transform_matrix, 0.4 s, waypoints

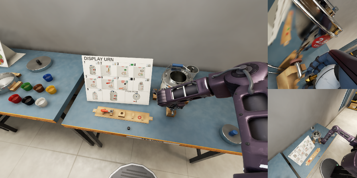R 491 -164 98, 0 -11 -99, 60 -79 9, 26, tips 12 19 104, 20 57 105, 5 57 105, -8 36 47, -18 35 43. Base. Camera 126 10 676, 62 10 -78, 15 -99 0
matrix: 0.799 0.601 0.005 0.491 0.598 -0.794 -0.107 -0.164 -0.061 0.089 -0.994 0.098; gripper: 0.026; thumb: 0.012 0.019 0.104; index: 0.020 0.057 0.105; middle: 0.005 0.057 0.105; ring: -0.008 0.036 0.047; little: -0.018 0.035 0.043
base: 0.000 0.000 0.000

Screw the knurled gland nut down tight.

matrix: 0.234 0.967 0.102 0.491 0.971 -0.227 -0.079 -0.164 -0.053 0.117 -0.992 0.098; gripper: 0.038; thumb: 0.012 0.013 0.105; index: 0.021 0.064 0.105; middle: 0.005 0.065 0.105; ring: -0.008 0.034 0.050; little: -0.018 0.035 0.044
base: 0.000 0.001 0.000
